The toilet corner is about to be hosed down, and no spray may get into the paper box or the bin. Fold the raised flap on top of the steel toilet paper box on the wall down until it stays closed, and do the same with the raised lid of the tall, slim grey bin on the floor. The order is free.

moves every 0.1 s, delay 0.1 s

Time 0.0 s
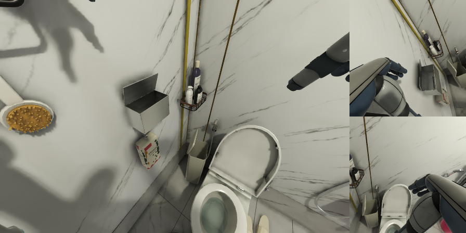C540 R546506287480592535586499550093t515490622i521603619m504605623r487605619l472601598e588513211 L460484317500600501487501401093t515510622i521397619m504395623r487394619l472398598e421509264

hold
Lt507496501i500497499m500499500
Lt534477501i501491496m500490498r500496499
Lt556447489i503477487m500481494r498486493l497496497
Lt550422469i505471479m500466482r497476485l494491493
Lt514415455i504475478m500470481r496471477l491485487
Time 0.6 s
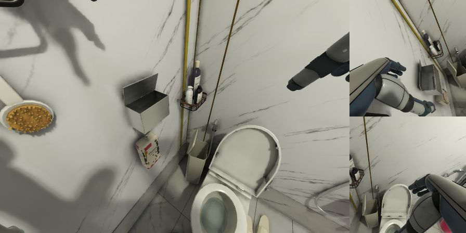C540 R546506287480592535586499550093t515490622i521603619m504605623r487605619l472601598e588513211 L460484317500600501487501401087t550488623i522386614m504385621r487389617l471397598e421509264

Lt485436462r497479481l492486485
Lt479466479i501497496m501490490r498494494l495495494
Lt491489493i500504504m501494494r499499499l498498497
Lt496497499i499516513m500505504r500504504l499501500
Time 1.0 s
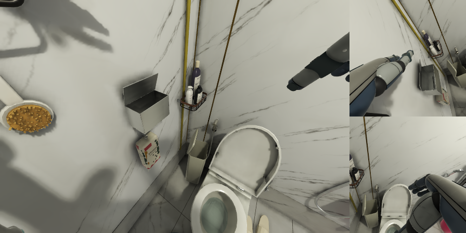C540 R546506287480592535586499550093t515490622i521603619m504605623r487605619l472601598e588513211 L460484317500600501487501401026t561399575i526362594m504353600r483362597l461382584e421509264

Lt502502502i498532515m500526516r501516511l501505505
Lt501504504i498540510m500541517r503535515l503521512
Lt504505503i498530504m500538509r503540511l505531512
Lt503503501m500526503r502533502l505532505
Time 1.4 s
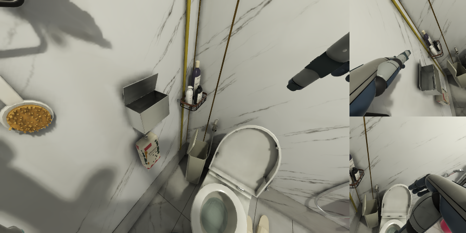C540 R546506287480592535586499550093t515490622i521603619m504605623r487605619l472601598e588513211 L460484317500600501487501401000t561401578i524400611m505385616r485387611l463396594e421509264

Lt503502500i499508499m500513501l503521500
Lt501502501m500509499r500508498
Li500503499l500504500
L502501501500499500500
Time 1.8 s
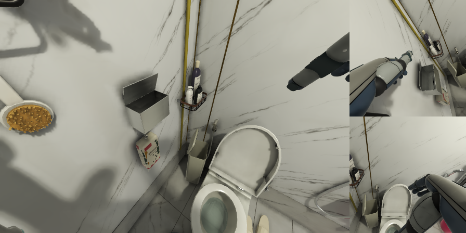C540 R546506287480592535586499550093t515490622i521603619m504605623r487605619l472601598e588513211 L460484317500600501487501401000t564404579i523411610m505406616r486412611l467422596e421509264

L508505506500494502500
L519513514501486504500
L531523523503478506500
L539532532506473508500
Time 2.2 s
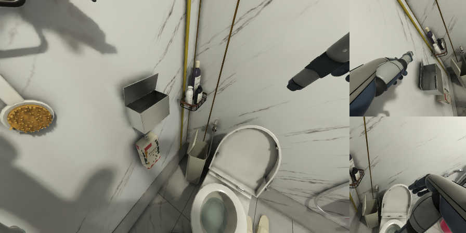C540 R546506287480592535586499550093t515490622i521603619m504605623r487605619l472601598e589513211 L464486320497600501497501400000t564405579i523412610m505407616r486413611l467424596e424509264

L543541539512469510500
L542548543519469512500
L537552544525474513500e533496505
L531553542528481513500e533497503
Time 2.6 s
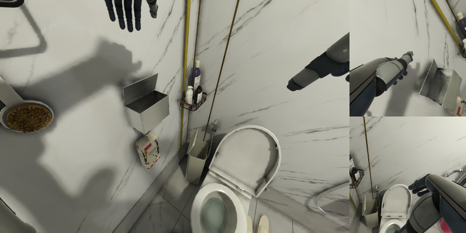C540 R546506287480592535586499550093t515490622i521603619m504605623r487605619l472601598e588513211 L483506339477596517543526414000t564405579i523412610m505407616r486413611l467424596e439506268

L526551538529488512500e532500504
L521547533527495511500e529502505
L516542527523500510500e525502504
L512534520517503508500e520502502
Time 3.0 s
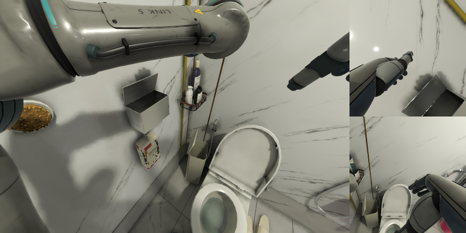C540 R546506287480592535586499550093t515490622i521603619m504605623r487605619l472601598e588512211 L493527356457576548547564439000t564405579i523412610m505407616r486413611l467424596e453507270

L507523512511504505500
L503511505506502502500
L501503501
hold
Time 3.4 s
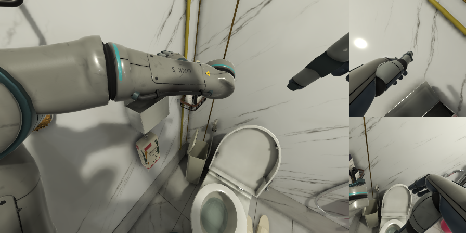C540 R546506287480592535586499550093t515490622i521603619m504605623r487605619l472601598e588513211 L496535361454566560540576448000t564405579i523412610m505407616r486413611l467424596e456507270

hold
L491505507
L481510515
L473514520500501501500
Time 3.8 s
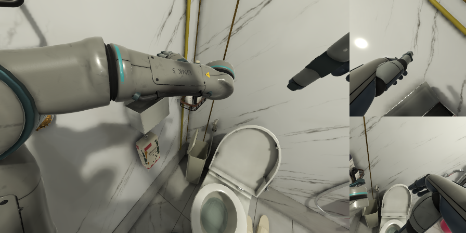C540 R546506287480591535586499550093t515490622i521603619m504605623r487605619l472601598e588513211 L493536363454566560540575448000t564405579i523412610m505407616r486413611l467424596e454508272

L470516522e479505513
L474514519
L480511515
L484509512500500500500
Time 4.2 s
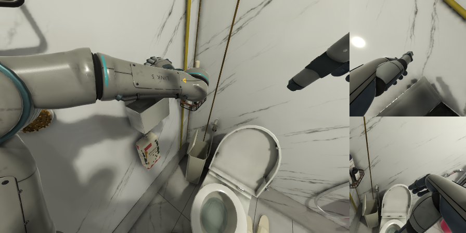C540 R546506287480592535586499550093t515490622i521603619m504605623r487605619l472601598e589513211 L483542371454565560539576448000t564405579i523412610m505407616r486413611l467424596e448509275

L487509511
L488512509
L490516507e494505507
L493518504e496505507
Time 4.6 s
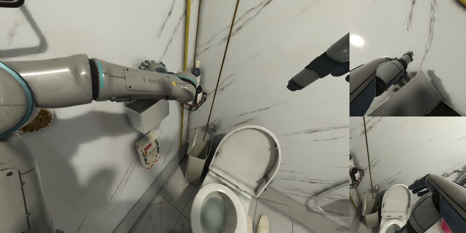C540 R546506287480592535586499550093t515490622i521603619m504605623r487605619l472601598e588513211 L477546376454566560539575448000t564405579i523412610m505407616r486413611l467424596e445511278

L497518502e500503506
L504516498e505502503
L509514494499500499500
L512512490498500499500
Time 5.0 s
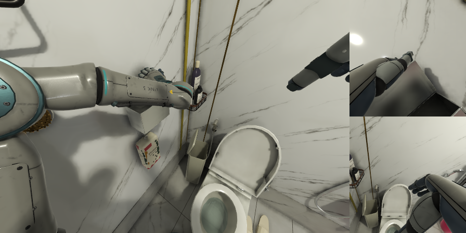C540 R546506287480592535586499550093t515490622i521603619m504605623r487605619l472601598e588513211 L476554376454566560540575448000t564405579i523412610m505407616r486413611l467424596e446512280

L515511489498500499500
L517515488
L517519488498500499500
L514521489498500498500e511502504
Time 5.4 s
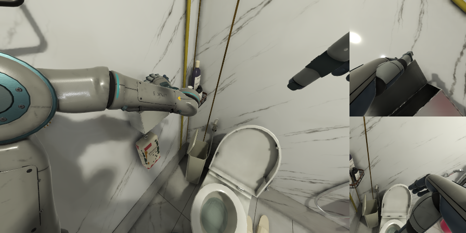C540 R546506287480592535586499550093t515490622i521603619m504605623r487605619l472601598e588512211 L482560371455568558541574446000t564405579i523411610m505407616r486413611l467423596e452512280

L511521492e509504505
L506519495498500499500
L504516497
L502512498
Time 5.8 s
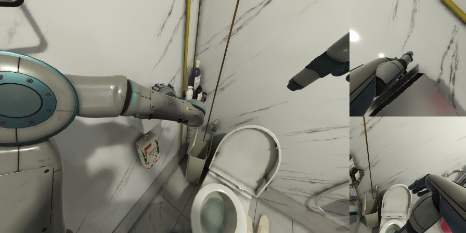C540 R546506287480592535586499550093t515490622i521603619m504605623r487605619l472601598e588512211 L486569368457570557542571444000t564405579i523411610m505407616r486413611l467423596e455513281

L502510499
L501505500
L500503500499500499500
Lr501502500
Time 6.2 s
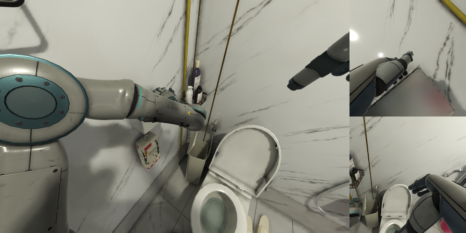C540 R546506287480592535586499550093t515490622i521603619m504605623r487605619l472601598e588513211 L487572368456570557542571444000t564405579i523411610m504406615r486411611l467423596e457514282

Lm501503501
L501501501r501503500
L506492501500504500500
L515483501501508500500m500504500r500504500e490497498
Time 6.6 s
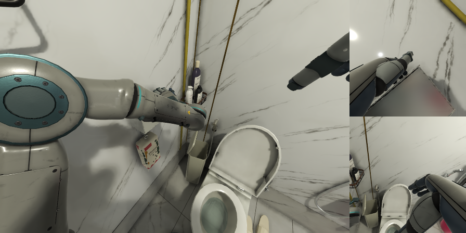C540 R546506287480592535586499550093t515490622i521603619m504605623r487605619l472601598e588513211 L488571368458570557541571443000t564405579i523411610m505407616r487413611l467423596e456514281

L528482501501511500500m500501500r500501500e495499500
L540489499501513500500e504501502
L541498495502513501500m500499500r500499500e509502502
L533504493502511501500e509502501
